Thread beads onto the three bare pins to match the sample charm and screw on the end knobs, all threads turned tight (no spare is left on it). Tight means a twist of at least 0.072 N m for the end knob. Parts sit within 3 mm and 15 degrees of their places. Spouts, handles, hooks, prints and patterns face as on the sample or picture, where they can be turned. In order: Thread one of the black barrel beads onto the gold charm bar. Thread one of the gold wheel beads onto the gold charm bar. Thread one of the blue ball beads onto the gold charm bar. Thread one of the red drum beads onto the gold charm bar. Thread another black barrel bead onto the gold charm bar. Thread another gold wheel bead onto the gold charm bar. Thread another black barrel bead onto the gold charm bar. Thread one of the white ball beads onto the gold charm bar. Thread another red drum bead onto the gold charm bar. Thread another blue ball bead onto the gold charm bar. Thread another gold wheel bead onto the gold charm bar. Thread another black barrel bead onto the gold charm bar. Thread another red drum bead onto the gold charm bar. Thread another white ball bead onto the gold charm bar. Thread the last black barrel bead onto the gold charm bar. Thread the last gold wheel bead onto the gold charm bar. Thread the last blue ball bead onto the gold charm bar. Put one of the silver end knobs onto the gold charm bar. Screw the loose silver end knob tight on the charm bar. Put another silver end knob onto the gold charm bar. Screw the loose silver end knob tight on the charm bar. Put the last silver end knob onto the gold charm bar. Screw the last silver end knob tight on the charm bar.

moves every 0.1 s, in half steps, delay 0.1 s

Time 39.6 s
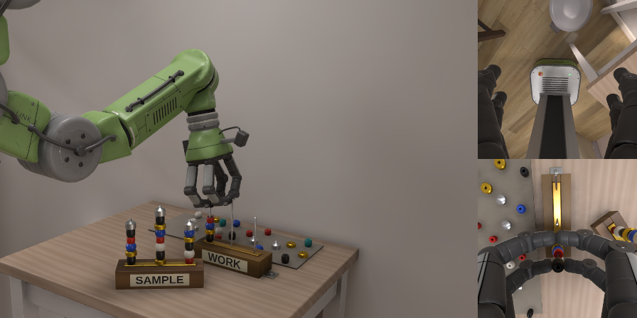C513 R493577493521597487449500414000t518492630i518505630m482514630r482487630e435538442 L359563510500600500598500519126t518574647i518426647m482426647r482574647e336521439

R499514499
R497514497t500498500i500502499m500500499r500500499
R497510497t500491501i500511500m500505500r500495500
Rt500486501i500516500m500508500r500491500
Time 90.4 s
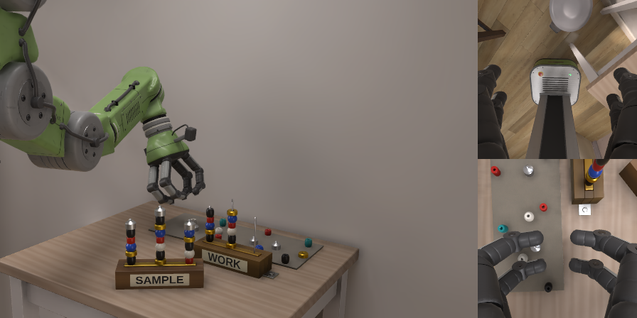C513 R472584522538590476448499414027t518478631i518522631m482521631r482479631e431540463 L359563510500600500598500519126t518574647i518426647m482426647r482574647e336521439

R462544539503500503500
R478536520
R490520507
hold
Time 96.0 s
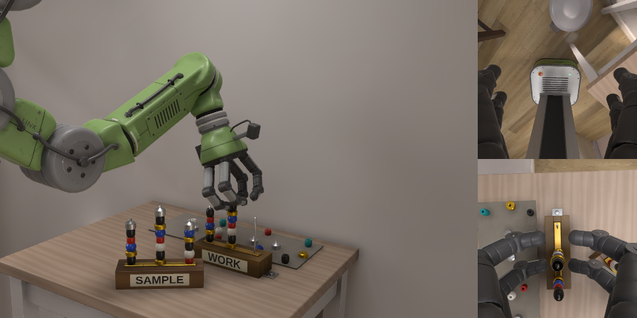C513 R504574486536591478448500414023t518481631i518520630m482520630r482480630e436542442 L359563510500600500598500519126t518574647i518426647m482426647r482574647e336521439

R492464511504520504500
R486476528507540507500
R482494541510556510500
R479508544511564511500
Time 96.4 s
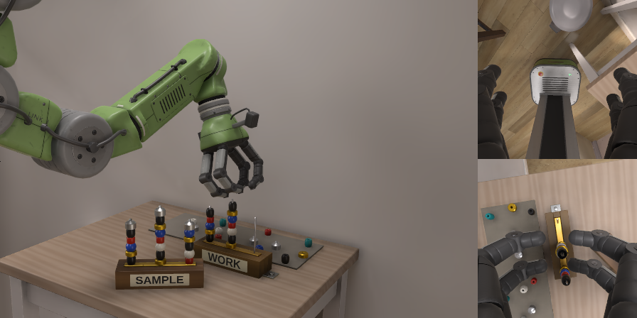C513 R502569490529592475435500424023t518481631i518520630m482519631r482480630e440537447 L359563510500600500598500519126t518574647i518426647m482426647r482574647e336521439

R478516546513564510500
R477524544516564507500
R475534546517564505500
R475550546517562505500e513510518
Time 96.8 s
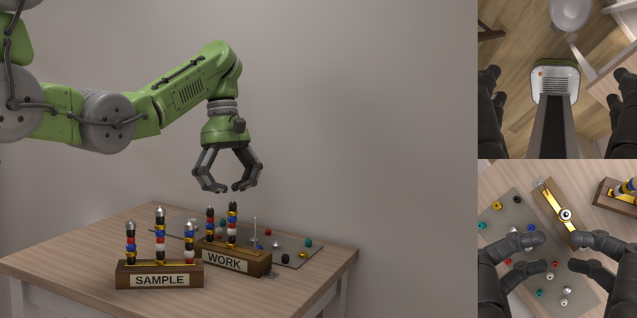C513 R497573500510596474407500464023t518481631i518520630m482519631r482480630e446531456 L359563510500600500598500519126t518574647i518426647m482426647r482574647e336521439

R478564543517556503500e506510508
R482576533514544500500
R486574523510530498500
R492558511507514498500
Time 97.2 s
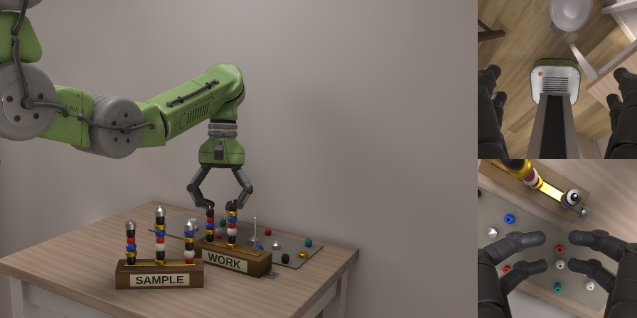C513 R492587510498598482400499505023t518481631i518520630m482519631r482480630e448535459 L359563510500600500598500519126t518574647i518426647m482426647r482574647e336521439

R497538503504504499500
R500516497
R499502496
hold
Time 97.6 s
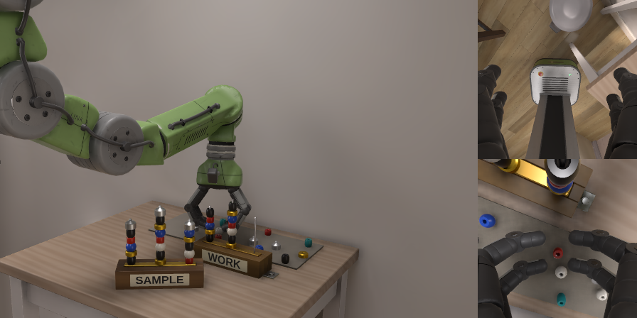C513 R491596512498599485401500512023t518481631i518520630m482519631r482480630e447540459 L359563510500600500598500519126t518574647i518426647m482426647r482574647e336521439

R499498499
R499502499
R499514499
R499522499
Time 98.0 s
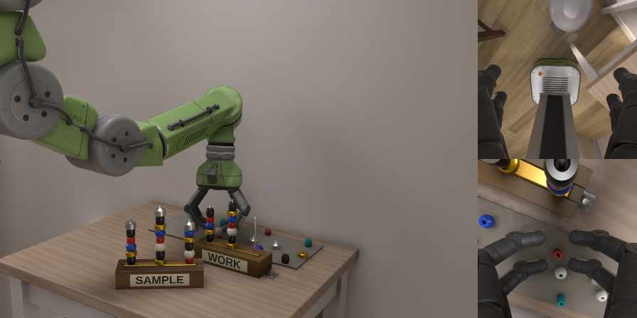C513 R491597512498599485401500512023t518481631i518520630m482519631r482480630e447540459 L359563510500600500598500519126t518574647i518426647m482426647r482574647e336521439

R497522497
R497518497t500505500i500496500m500495499r500504500
R499512499t500506500i500495500
R499506499m500495500r500504501
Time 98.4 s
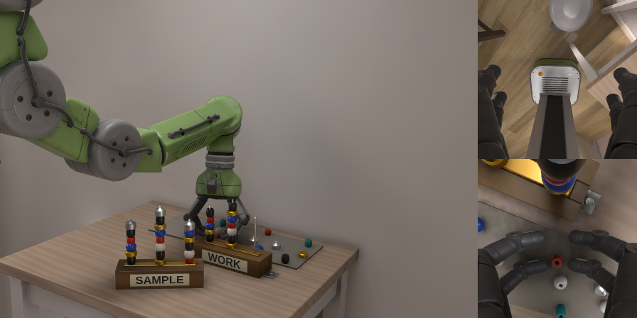C513 R491602512498599485401500512022t518482631i518519630m482519631r482481630e447542458 L359563510500600500598500519126t518574647i518426647m482426647r482574647e336521439

Rt500503500i500495500m500495500r500504500
Rt500502500i500495500m500495500r500505500
Rt500503500i500495500m500495500r500505500
R500498497t500503500i500495500m500500499r500499500
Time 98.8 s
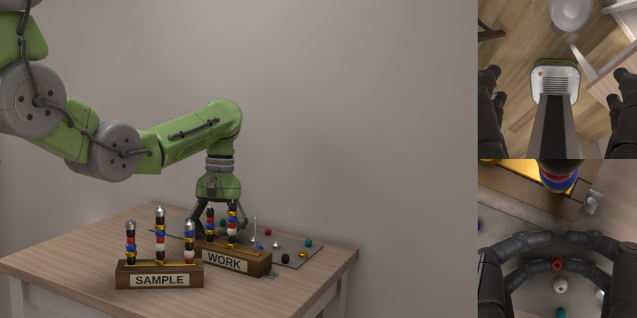C513 R491603512498599485401500512010t518487631i518513630m482513631r482485631e447543458 L359563510500600500598500519126t518574647i518426647m482426647r482574647e336521439

Rt500504500i500495500m500500499r500499499
Rt500504500i500495500
Rt500504500i500495500
Rt500504500
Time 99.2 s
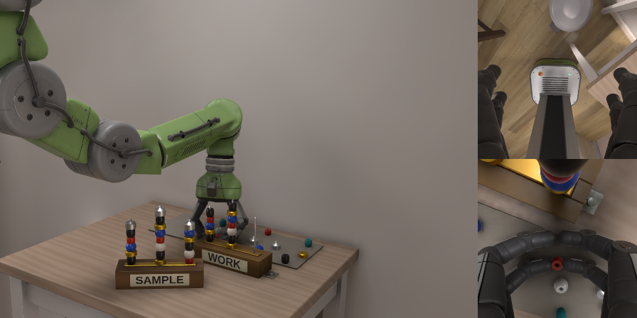C513 R491603512498599485401500512000t518492631i518507630m482513631r482484631e447543458 L359563510500600500598500519126t518574647i518426647m482426647r482574647e336521439

R499488499t500500499i500499499m500498499r500502499
R499462499t500500498i500497497m500496498r500503498
R501432493500496500500t500501498i500496498r500505499
R507406484500488500500m500496499r500504499
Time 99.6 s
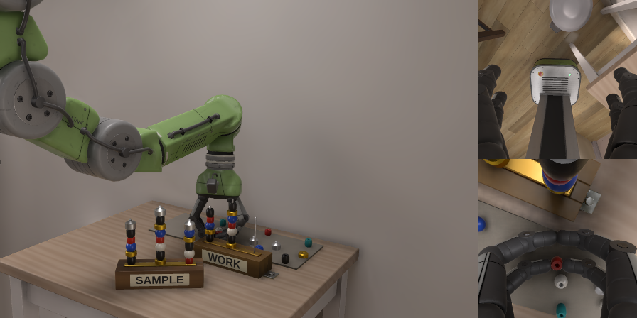C513 R491600512498599485401500512000t518492631i518506630m482512630r482485630e447542458 L359563510500600500598500519126t518574647i518426647m482426647r482574647e336521439

R515394473500476500500i500497499
R526396456499460501500
R537410442499446501500
R544432432497434500500
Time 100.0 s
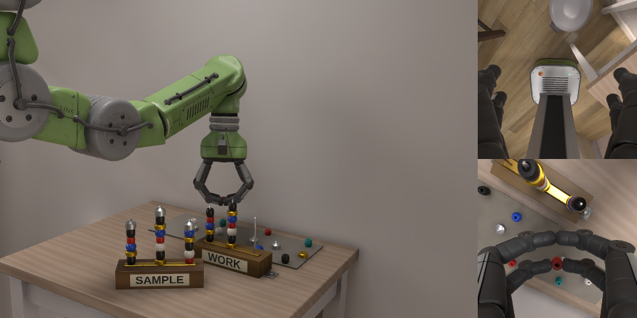C513 R495578506501599486400500493000t518492630i518505630m482512631r482486630e447532456 L359563510500600500598500519126t518574647i518426647m482426647r482574647e336521439

R549454427499428499500
R547474429500428500500
R546492433497430500500
R540510439499436499500
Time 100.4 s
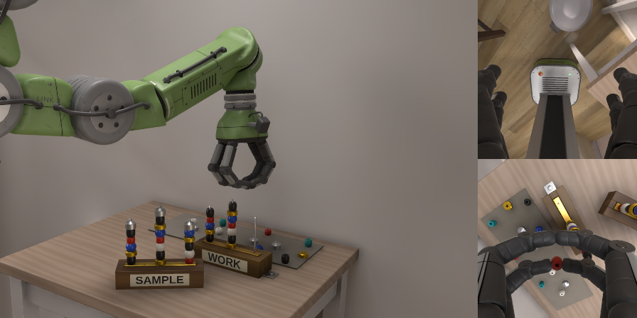C513 R506568492508599489417500444000t518492630i518505630m482512631r482486630e446525447 L359563510500600500598500519126t518574647i518426647m482426647r482574647e336521439

R533524449500446500500
R522532466499464499500
R511528480499480499500
R503516491500492500500
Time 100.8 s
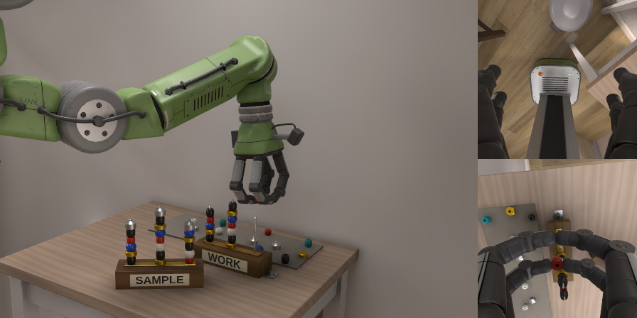C513 R514572481512599492445500416000t518492630i518505630m482512631r482486630e445528442 L359563510500600500598500519126t518574647i518426647m482426647r482574647e336521439

hold
hold
hold
R497506497
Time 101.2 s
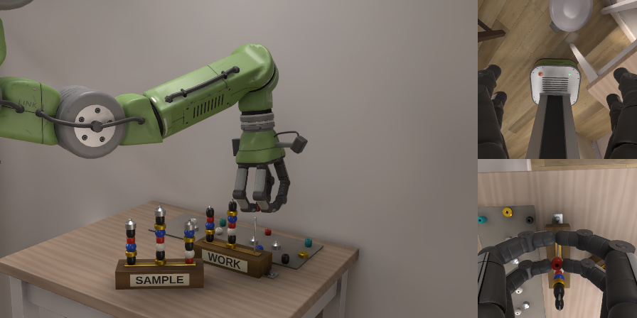C513 R514575480512599492448500414000t518492630i518505630m482512631r482486630e445529441 L359563510500600500598500519126t518574647i518426647m482426647r482574647e336521439

R497512497
R497512497
R497510497
R497512497
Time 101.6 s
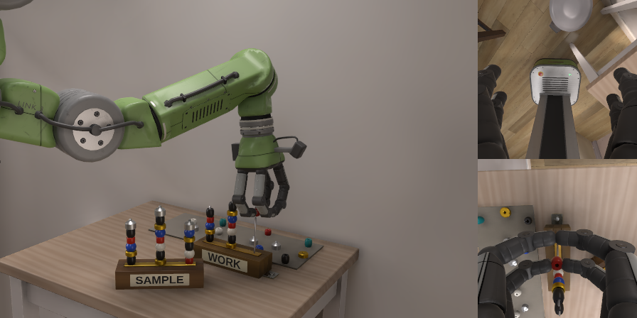C513 R514577480512599492448500414000t518492630i518505630m482512631r482486630e445530441 L359563510500600500598500519126t518574647i518426647m482426647r482574647e336521439

R500512497i500498498
R500518497
R497526497
R499536499i500498499
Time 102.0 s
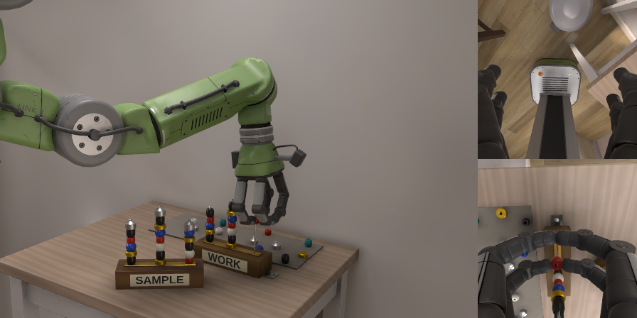C513 R514581480512599492448500414000t518492630i518505630m482512631r482486630e444532441 L359563510500600500598500519126t518574647i518426647m482426647r482574647e336521439

R499542499t500501499
R499542499
R499538499
R497530497t500498500i500502500m500500499r500501499
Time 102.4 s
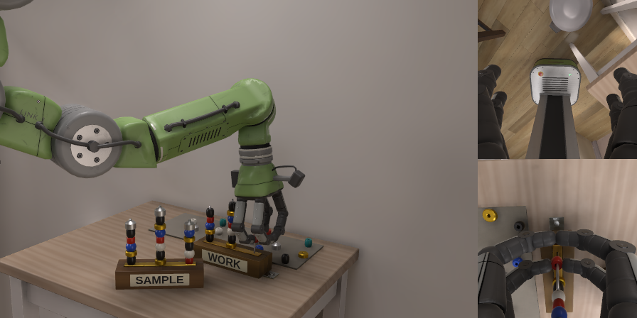C513 R514591480512599492448499414000t518492630i518505630m482512631r482486630e444535440 L359563510500600500598500519126t518574647i518426647m482426647r482574647e336521439

R497518497t500491501i500511501m500505500r500496500
R500508497t500487501i500515501m500509500r500493501
R500500497t500489500i500514500m500509500r500493500
Rt500494500i500508500m500506500
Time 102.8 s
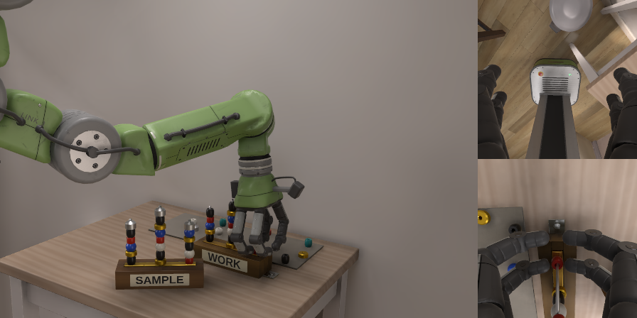C513 R514594480512599492448500414018t518482631i518516631m482518631r482481631e444537440 L359563510500600500598500519126t518574647i518426647m482426647r482574647e336521439

Rr500498500
hold
R499494499
R499472499
R499446499
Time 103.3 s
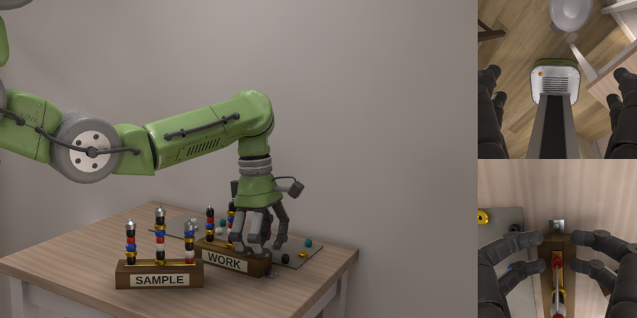C513 R514594480512599492448500414027t518478631i518521631m482522631r482478631e444537440 L359563510500600500598500519126t518574647i518426647m482426647r482574647e336521439

R497418500
R494400506499500499500
R486400526497502497500
R477418550497504497500
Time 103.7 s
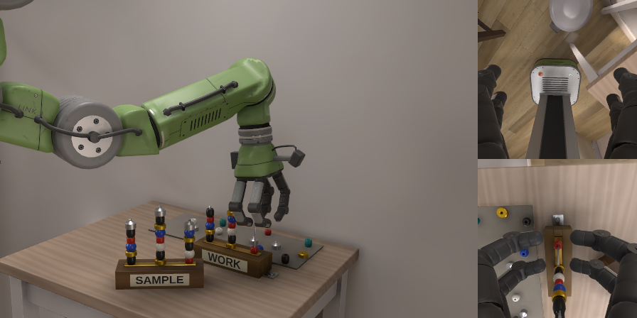C513 R514578481513599492448500414027t518478631i518521631m482522631r482478631e444531441 L359563510500600500598500519126t518574647i518426647m482426647r482574647e336521439

R467458574497504494500
R460500587494506492500
R459532588494506492500
R460550584496506493500
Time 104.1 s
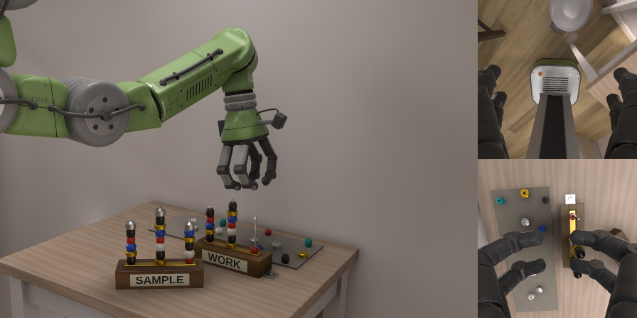C513 R507568496517598488445500416027t518478631i518521631m482522631r482478631e445526449 L359563510500600500598500519126t518574647i518426647m482426647r482574647e336521439

R464562577497506494500
R467570568498504493500
R471572558500504494500
R477570547499504496500
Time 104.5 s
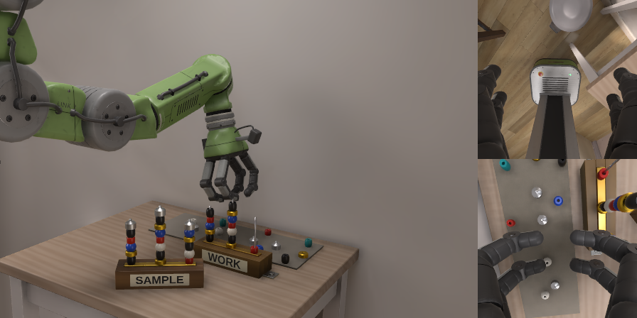C513 R499582514522596483442499419027t518478631i518521631m482522631r482478631e445531459 L359563510500600500598500519126t518574647i518426647m482426647r482574647e336521439

R485558530
R492544514
R496522504
R499504499
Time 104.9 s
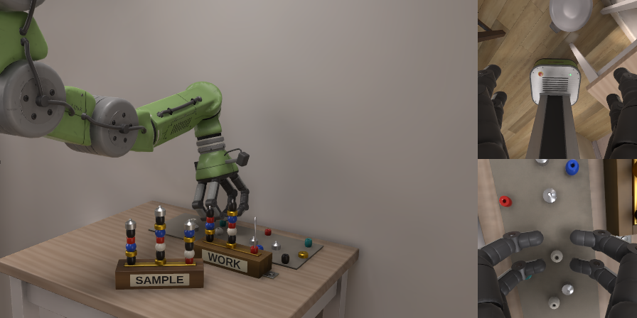C513 R496595522523596481440499420027t518478631i518521631m482522631r482478631e445535465 L359563510500600500598500519126t518574647i518426647m482426647r482574647e336521439

R499498496501500499500
R499498496501500499500
hold
R499500499
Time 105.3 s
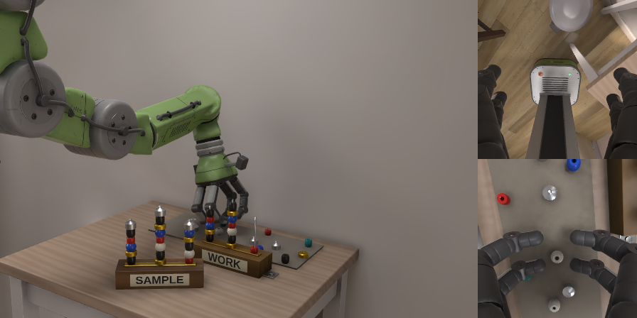C513 R496596522524596482440500420027t518478631i518521631m482522631r482478631e444535465 L359563510500600500598500519126t518574647i518426647m482426647r482574647e336521439

R499510499
R500520497
R500522497
R500520497t500505500i500497500m500497500r500503500
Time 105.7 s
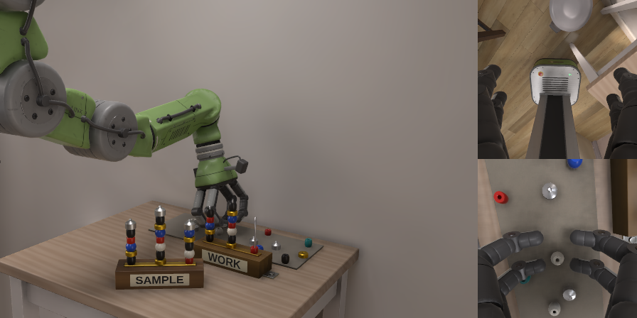C513 R496598522523596482440500420027t518478631i518521631m482522631r482478631e444536465 L359563510500600500598500519126t518574647i518426647m482426647r482574647e336521439

R499514499t500507500i500495500m500495500r500505500
R499508499i500495500m500495500r500505500
R499502499i500495500m500495500r500505500
Rt500502500i500495500m500495500r500505500
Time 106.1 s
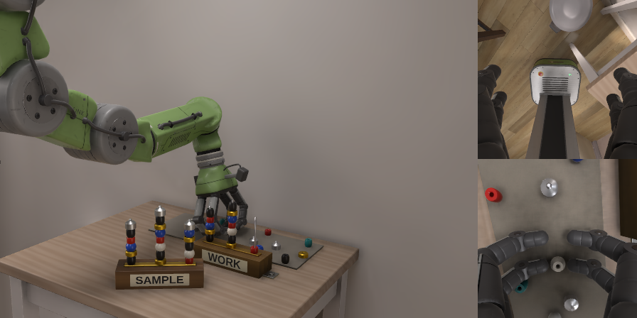C513 R496602522523596482440500420017t518484631i518517631m482518631r482482631e444537465 L359563510500600500598500519126t518574647i518426647m482426647r482574647e336521439

Rt500502500i500495500m500495500r500505500
Rt500503500i500495500m500499500r500501500
Rt500504500i500495500
Rt500504499i500495500m500500499r500500499
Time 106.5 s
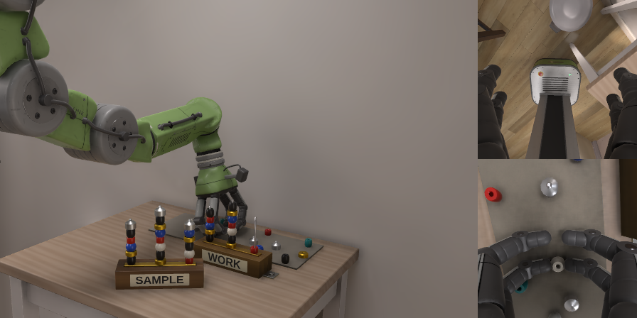C513 R496602522524596482440500420009t518487631i518512631m482515631r482485631e444537465 L359563510500600500598500519126t518574647i518426647m482426647r482574647e336521439

Rt500504499i500495500
Rt500504500i500495500
hold
R497484497t500503500
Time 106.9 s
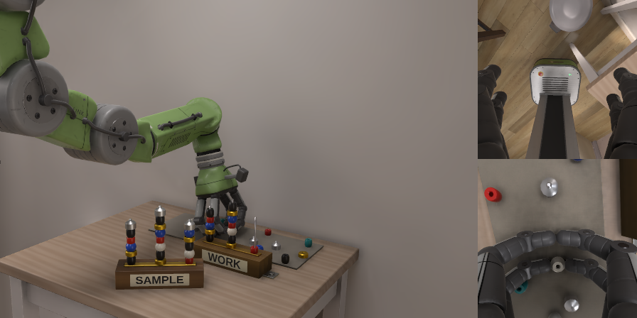C513 R496602522524596482440500420000t518492631i518506631m482516631r482484631e444537465 L359563510500600500598500519126t518574647i518426647m482426647r482574647e336521439

R499460496t500500499i500498498m500498499r500502499
R503434489t500501498i500496497m500496498r500504498
R508414477500498500500
R515408462i500496498
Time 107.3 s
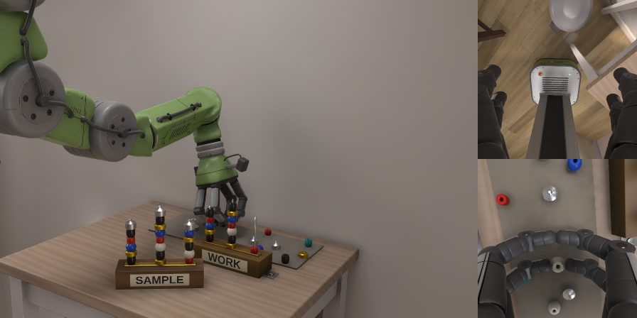C513 R496594521524596483440500420000t518492631i518505631m482515630r482485630e444535464 L359563510500600500598500519126t518574647i518426647m482426647r482574647e336521439

R522414443500496500500
R529428427499496501500
R534440419497496500500
R538454412497494500500
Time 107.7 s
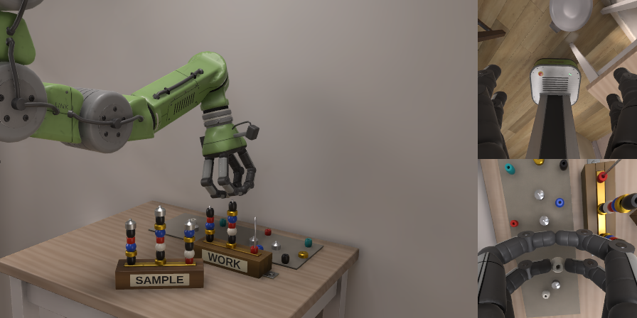C513 R501576510524596484443501418000t518492630i518505630m482515630r482485630e444530456 L359563510500600500598500519126t518574647i518426647m482426647r482574647e336521439

R538468406499494501500
R537484408499494501500
R536498415499494499500
R527512432499496499500
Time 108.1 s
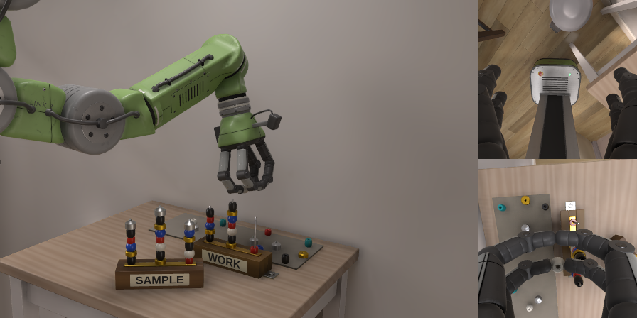C513 R510569491524596485447500415000t518492630i518505630m482515630r482485630e443529446 L359563510500600500598500519126t518574647i518426647m482426647r482574647e336521439

R516526457
R507524479
R501510490
Rt500501499i500497498e499496499
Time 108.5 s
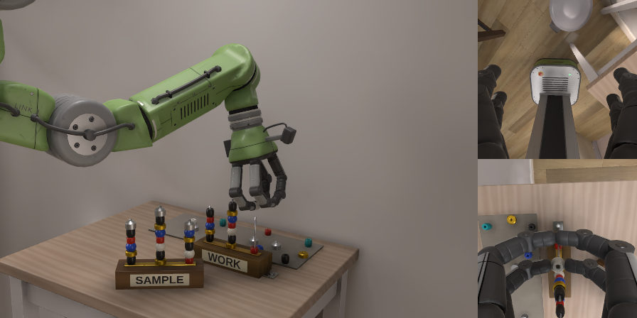C513 R514573480525596485448500414000t518492630i518505630m482515630r482485630e442532441 L359563510500600500598500519126t518574647i518426647m482426647r482574647e336521439

R499498499
hold
hold
R500506497500498500500
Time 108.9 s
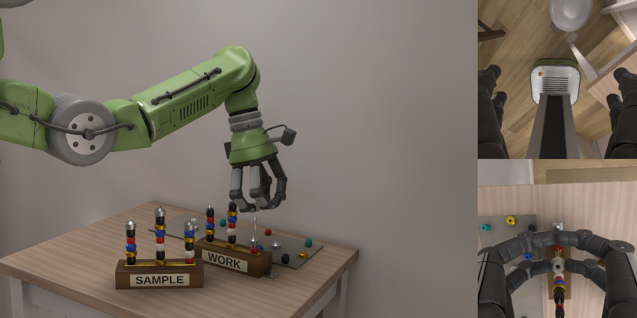C513 R514574480525596485448500414000t518492630i518505630m482515630r482485630e441532441 L359563510500600500598500519126t518574647i518426647m482426647r482574647e336521439

R500512497
R499512496
R497510497
R497510497i500498499
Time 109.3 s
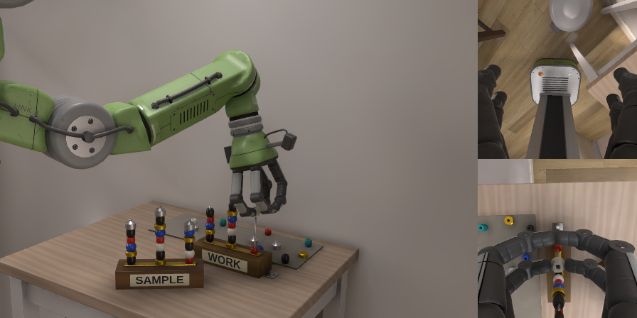C513 R514576480525596485449500414000t518492630i518505630m482515630r482485630e441533441 L359563510500600500598500519126t518574647i518426647m482426647r482574647e336521439

R499512499
R499522499
R499534499
R499544499
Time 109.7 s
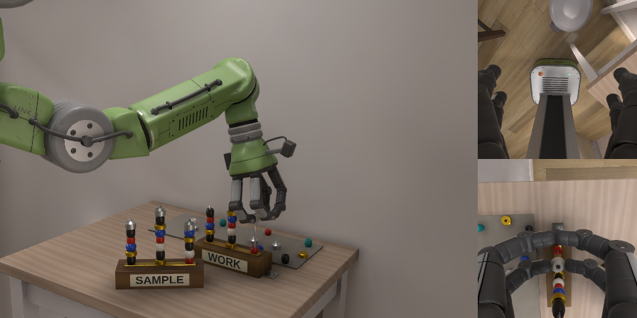C513 R514580480525596485449500414000t518492630i518505630m482515630r482485630e441534440 L359563510500600500598500519126t518574647i518426647m482426647r482574647e336521439

R499546496r500503499
R497536497t500497500i500502499m500499499r500501499
R499522499t500491500i500511500m500503500r500497500
R499510499t500488501i500516500m500505500r500495500
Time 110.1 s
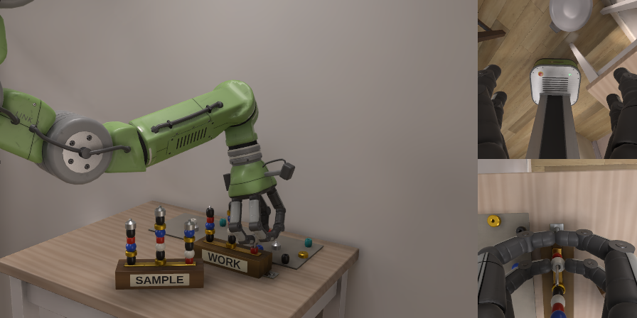C513 R514589480525596485449500414000t518491630i518505630m482515630r482485630e440538440 L359563510500600500598500519126t518574647i518426647m482426647r482574647e336521439

Ri500514501m500505501r500494501
Rr500496500
Rt500499500i500503500m500502500r500498500
R500494497
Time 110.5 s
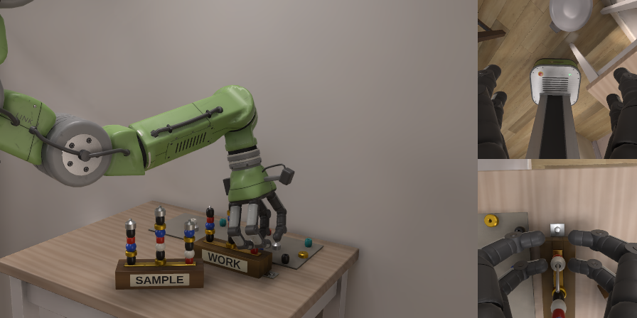C513 R514591480525596485449500414024t518480631i518520631m482520631r482480631e440539440 L359563510500600500598500519126t518574647i518426647m482426647r482574647e336521439

R500472497
R503452500500498500500
R526464514500488500500
R551494528500476500500
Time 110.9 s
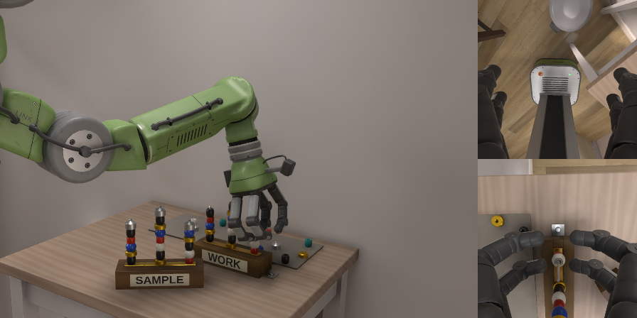C513 R515586480525596485450500414025t518480631i518521630m482521630r482479630e440537440 L359563510500600500598500519126t518574647i518426647m482426647r482574647e336521439

R560528533500472500500
R556550532500474500500
R540550522501482499500
R521538510503488497500
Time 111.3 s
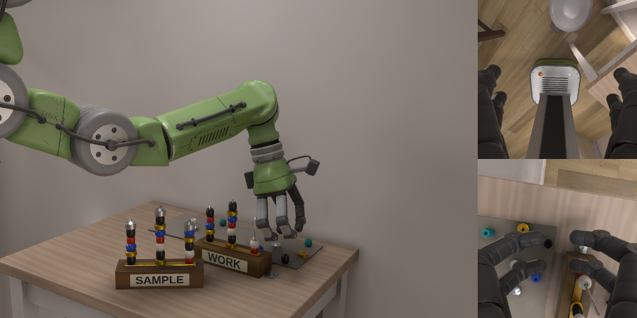C513 R527590487527596489466499406025t518480631i518521630m482521630r482479630e449536446 L359563510500600500598500519126t518574647i518426647m482426647r482574647e336521439

R506520503
R499506499501498499500
hold
R499498499
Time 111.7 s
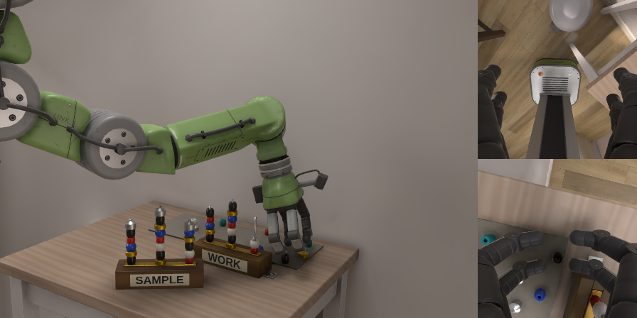C513 R530596489528596491471500404025t518480631i518521630m482521630r482479630e451538447 L359563510500600500598500519126t518574647i518426647m482426647r482574647e336521439

R500500500
R499508499
R497518497
R497522497
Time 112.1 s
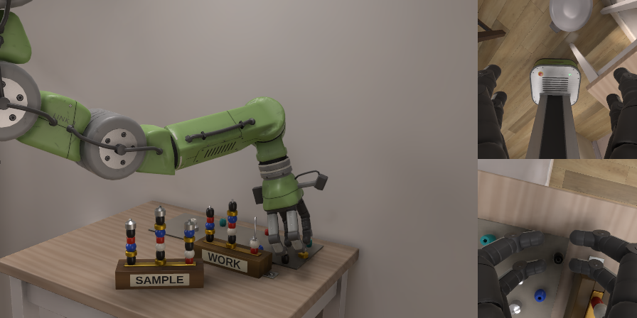C513 R530597489528596492472500404025t518480631i518521630m482521630r482479630e451538447 L359563510500600500598500519126t518574647i518426647m482426647r482574647e336521439

R497520497t500504500i500497500m500497500r500503500
R499514499t500506500i500495500m500495500r500505500
R499510499
Rt500503500i500495500m500495500r500505500
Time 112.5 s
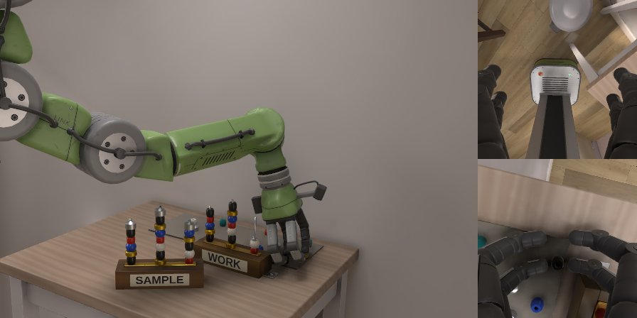C513 R530601489528596492471500404020t518483631i518519630m482519630r482481630e451539447 L359563510500600500598500519126t518574647i518426647m482426647r482574647e336521439

Rt500502500i500495500m500495500r500505500
Rt500502500i500495500m500495500r500505500
Rt500503500i500495500m500499500r500500501
Rt500504500i500495500m500501500r500499500
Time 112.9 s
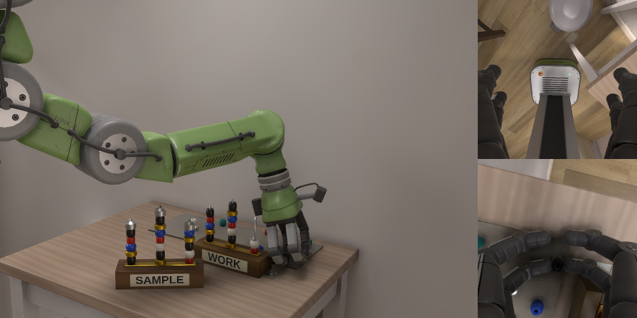C513 R530602489528596492472500404010t518486631i518513630m482514631r482486631e451540447 L359563510500600500598500519126t518574647i518426647m482426647r482574647e336521439

Rt500504499i500495500
Rt500504499i500495500r500500499
Rt500504500i500495500
R500496497i500497500
